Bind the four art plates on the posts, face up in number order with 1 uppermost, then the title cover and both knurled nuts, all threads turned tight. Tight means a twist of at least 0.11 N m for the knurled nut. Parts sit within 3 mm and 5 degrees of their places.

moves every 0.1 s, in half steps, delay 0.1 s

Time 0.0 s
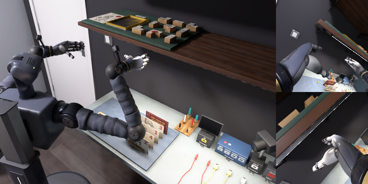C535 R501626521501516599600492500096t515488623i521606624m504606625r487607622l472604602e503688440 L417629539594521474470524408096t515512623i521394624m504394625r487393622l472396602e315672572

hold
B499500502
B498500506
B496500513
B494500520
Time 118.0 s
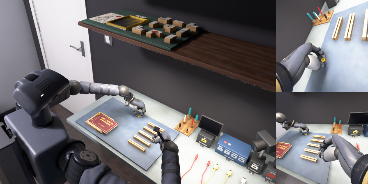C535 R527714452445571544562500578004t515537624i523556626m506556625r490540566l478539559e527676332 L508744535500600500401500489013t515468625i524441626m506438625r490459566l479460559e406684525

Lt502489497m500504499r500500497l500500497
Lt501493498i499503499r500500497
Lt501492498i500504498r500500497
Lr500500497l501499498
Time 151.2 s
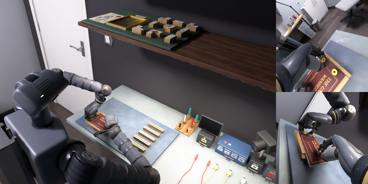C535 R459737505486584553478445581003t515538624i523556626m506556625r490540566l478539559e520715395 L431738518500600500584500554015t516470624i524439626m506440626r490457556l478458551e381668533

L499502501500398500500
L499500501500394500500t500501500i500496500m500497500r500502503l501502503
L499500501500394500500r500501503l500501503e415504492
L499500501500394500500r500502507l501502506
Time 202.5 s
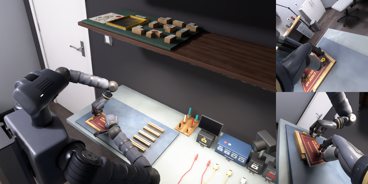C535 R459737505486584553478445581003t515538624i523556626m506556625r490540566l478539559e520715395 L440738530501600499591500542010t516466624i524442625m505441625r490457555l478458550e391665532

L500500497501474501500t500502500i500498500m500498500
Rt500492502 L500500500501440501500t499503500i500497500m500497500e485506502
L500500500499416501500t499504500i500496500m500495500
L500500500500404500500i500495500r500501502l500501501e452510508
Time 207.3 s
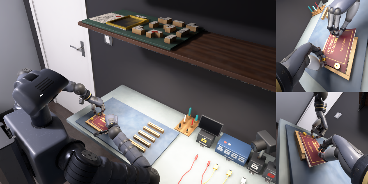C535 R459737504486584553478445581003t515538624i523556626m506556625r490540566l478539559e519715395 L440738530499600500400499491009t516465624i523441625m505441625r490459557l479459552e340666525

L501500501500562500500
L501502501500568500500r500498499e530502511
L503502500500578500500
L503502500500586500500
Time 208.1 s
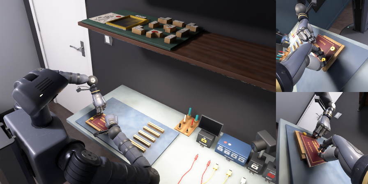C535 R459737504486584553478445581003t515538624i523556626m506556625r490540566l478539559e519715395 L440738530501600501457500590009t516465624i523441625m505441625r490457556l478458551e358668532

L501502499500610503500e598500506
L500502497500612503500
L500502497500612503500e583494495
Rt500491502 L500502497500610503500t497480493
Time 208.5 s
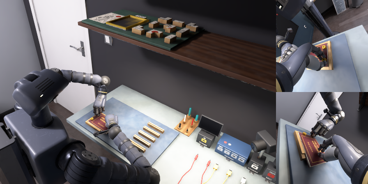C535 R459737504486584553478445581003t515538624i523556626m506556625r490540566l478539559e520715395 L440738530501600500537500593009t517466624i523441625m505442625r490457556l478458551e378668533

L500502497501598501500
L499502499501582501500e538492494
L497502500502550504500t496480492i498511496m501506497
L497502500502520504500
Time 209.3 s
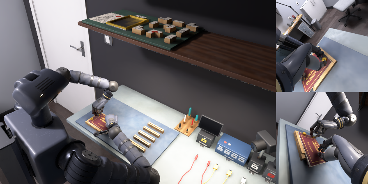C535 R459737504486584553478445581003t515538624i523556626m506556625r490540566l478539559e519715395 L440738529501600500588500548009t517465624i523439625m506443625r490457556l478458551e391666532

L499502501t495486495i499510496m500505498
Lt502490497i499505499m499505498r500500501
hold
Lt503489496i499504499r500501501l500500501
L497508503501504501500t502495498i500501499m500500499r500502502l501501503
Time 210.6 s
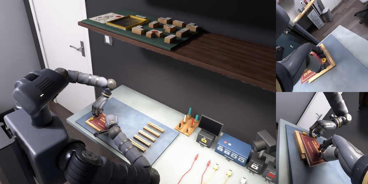C535 R459737505486584553478445581003t515538624i523556626m506556625r490540566l478539559e519715395 L440738530500600500562500578028t516477625i524434626m506434625r490460565l478460557e386667532

Rt499491501 L497498500500402500500
L499500501500412500500t500496499e426502500
L501500501499432499500t499493499i500506500m500505500l501501501
L500500500499466499500
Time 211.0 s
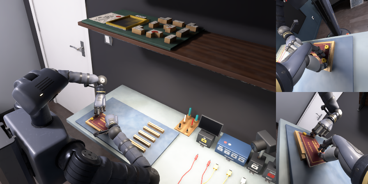C535 R459738505486584553478445581004t515537624i523556626m506556625r490540566l478539559e519715395 L440738530500600501496499600024t516473625i524434626m506434625r490460566l478460559e372668533

Li500506500m500505500
L501502501500502500500t500501500i500506500m500505500
Li500506500m500505500
Rt499492503 L500500500t501500500i500503500m500501500
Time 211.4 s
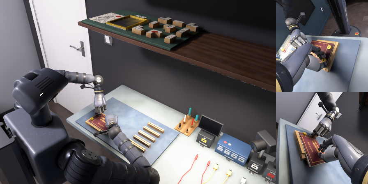C535 R459738505486584553478445581004t515537623i523556626m506556625r490540566l478539559e519715394 L440738530500600500481500598014t515469624i524441626m506440626r490460566l479461560e368668533

Lt501491498i499505498m500503498r500500499l500500499
Rt500492503 Lt502482495i498507496m499507496r500500497l500500497
Lt502478492i498510495m499510495l501500497
Lr500500497
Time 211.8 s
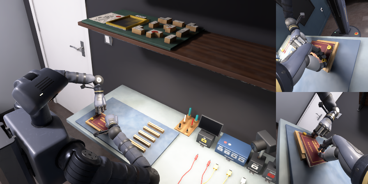C535 R459737504486584553478445581003t515538624i523556626m506556625r490540566l478539559e519715394 L440738530500600500482500598011t515468624i524443626m506441625r490460565l479461559e368668533

Li498511496r500500497l501499497
Lt502484495i497510497
Li498506498m500507497r500500497l500500498
L499506501500508500500t502487496r500500497l500500498
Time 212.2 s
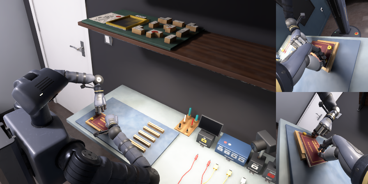C535 R459737504486584553478445581003t515538624i523556626m506556625r490540566l478539559e519715394 L440737530500600500481500598001t515462622i523447624m506444624r490460561l479460555e368668533

Rt499491501 L500508503500532500500t502486495i499506498l500500498
L500508503500558500500t502485494m500508496r500499498l500499498e550500502
Rt499490501 L499508501501578501500e569496501
L499508501501592501500e571496497
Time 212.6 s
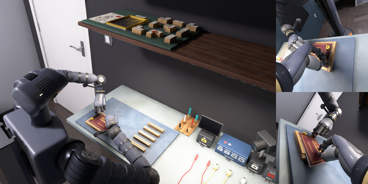C535 R459738504486584553478445581003t515538624i523556626m506556625r490540566l478539559e519715395 L440737530501600500504500600001t517462623i523447624m506444624r490460558l479460553e373668533

L499510501500598503500i498507497r499499498l500499499e571498494
L497510503500594503500e559494495
Rt499491503 L497510503500584500500
L499510504500568500500t498485494r500498499l500499499
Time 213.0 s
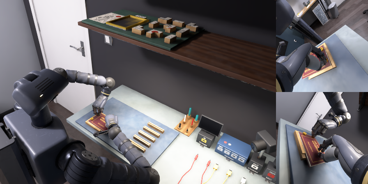C535 R459738504486584553478445581003t515538623i523556626m506556625r490540566l478539559e519715395 L440737529500600500566500575001t519462623i523446625m506446624r490459557l478459552e387667532

L497510506500540500500
Rt500491502
hold
hold
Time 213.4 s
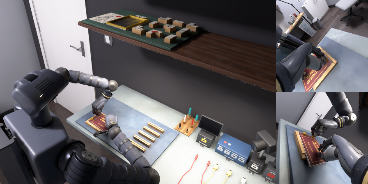C535 R459737504486584553478445581003t515538624i523556626m506556625r490540566l478539559e519715395 L440737529501600500586500551000t519461623i522446625m506451621r490457556l478458551e390666532

L499500504
L499490504t498486495i499508497m500499501
L499488504500504500500t499492497i500504498m500495502r500501502l500501501
R501506501 L501492501500506500500t499508502i501494500m500489503r500501504l501502505
R501496501 L501500501500502500500t498515503i501489501m500485503r500502508l501502506
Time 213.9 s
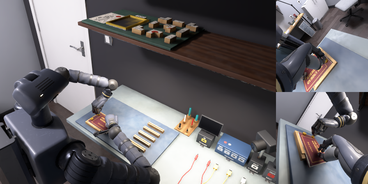C535 R459737504486584553478445581004t515537624i523556626m506556625r490540566l478539559e519715395 L440735530500600500587500550000t517456621i523447624m506450622r490457556l478458551e390665532

R503480500t499487502i500504500m500505500 L501498501500496500500t498512503i501492501m500491502r500501505l501502507
R513466495t498479500i500513500m500513500 L497478500500486500500t499514502i500489501m500490501
R522456488t499489499 L494458497500478500500t500506501i500495501m500496501r500500502
R537448480t501498499 L486452495500470500500t500511500i500489500m500490500l500500501e475476504
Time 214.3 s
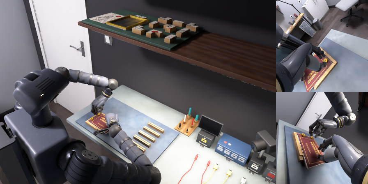C535 R461734504486584553478446581021t514525626i523560625m506561625r490540566l478539559e521712395 L440733530500600500585500553019t515470624i524436625m506436625r490459563l479461558e389665532

R546440477t501505499 L476456494500466500500m500493500r500500502l500500501
R547442478 L470460494500464500500
R542452481 L470462494499464501500i500498500r500501501
R532464486 L470464494499464501500r500501501
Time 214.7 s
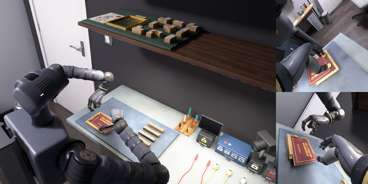C535 R470722500486584553478446581031t515523625i524569626m506569625r490540566l478539559e529702390 L435723529500600500569500572039t515480624i524426625m506427625r490459565l479461560e381660533

R521476489 L470464494500464500500
L469464493500464500500
R501498499 L469464493500464500500e443486494
L467466494500464500500e440486491
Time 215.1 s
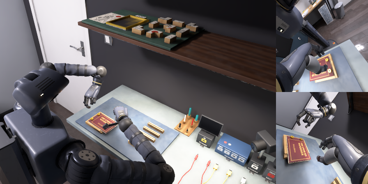C535 R475716497486584553478446581030t515524624i524569626m506569625r490540566l478539559e532696386 L429715527500600500547500588040t515481624i524425625m506426625r490460566l479461560e369658533

L470466494499464499500e442490490
L474468495499468499500
R500500500 L480476495499474501500
L489486498499486501500
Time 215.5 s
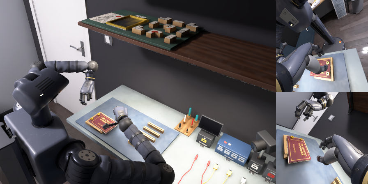C535 R474716497486584553478446581030t515524624i524569626m506569625r490540566l478539559e532696386 L422708526501600500523500597040t515481624i524425625m506426625r490460566l479461560e357656530

L496496499
hold
hold
hold
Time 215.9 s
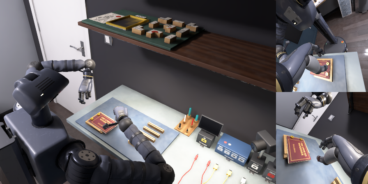C535 R475716497486584553478446581030t515524624i524569626m506569625r490540566l478539559e532696386 L421706526500600500517500599040t515481624i524425625m506426625r490460566l479461560e354656530

hold
hold
hold
hold
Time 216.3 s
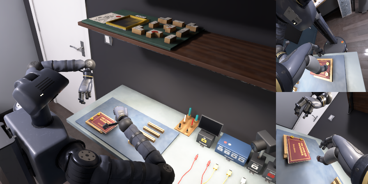C535 R475716497486584553478446581030t515524624i524569626m506569625r490540566l478539559e532696386 L421706526500600500517500599040t515481624i524425625m506426625r490460566l479461560e354656530

hold
hold
hold
hold
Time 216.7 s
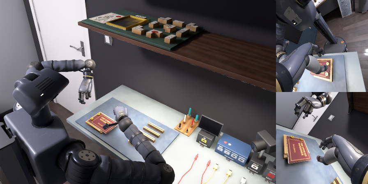C535 R475716497486584553478446581030t515524624i524569626m506569625r490540566l478539559e532696386 L421706526500600500517500599040t515481624i524425625m506426625r490460566l479461560e354656530

done
